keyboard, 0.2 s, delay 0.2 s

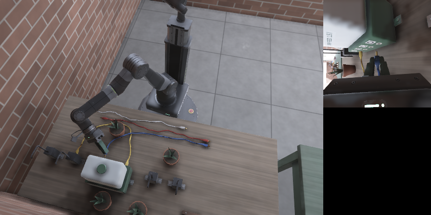R -296 1068 328, 53 57 -63, -64 75 15, 13. Base. Camera 1981, 0 88 48, 100 0 0

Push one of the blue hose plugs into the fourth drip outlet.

> x13
